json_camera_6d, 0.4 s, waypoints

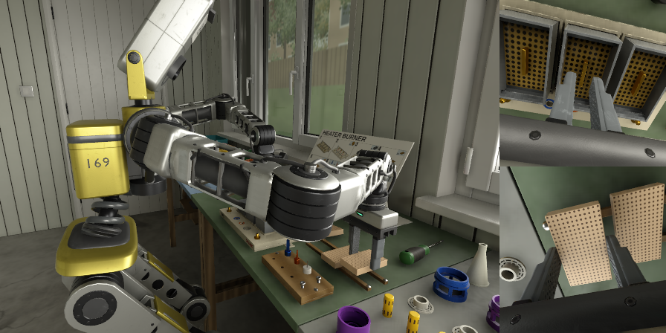R 255 201 645, 1 97 23, -42 -21 88, 51. L 42 110 910, 1 97 23, 41 21 -89, 17. Base. Camera 398, -1 -97 -23
{"right": {"position": [0.255, 0.201, 0.645], "rotation": [-0.907, 0.106, -0.408, -0.421, -0.209, 0.883], "gripper": 0.051}, "left": {"position": [0.042, 0.110, 0.910], "rotation": [0.914, -0.101, 0.394, 0.407, 0.208, -0.890], "gripper": 0.017}, "base": [0.000, 0.000, 0.000]}

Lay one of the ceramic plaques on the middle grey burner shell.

{"right": {"position": [0.199, 0.147, 0.709], "rotation": [-0.908, 0.103, -0.406, -0.419, -0.213, 0.883], "gripper": 0.046}, "left": {"position": [0.045, 0.072, 0.972], "rotation": [0.970, 0.076, -0.229, -0.240, 0.227, -0.944], "gripper": 0.017}, "base": [0.000, 0.000, 0.000]}
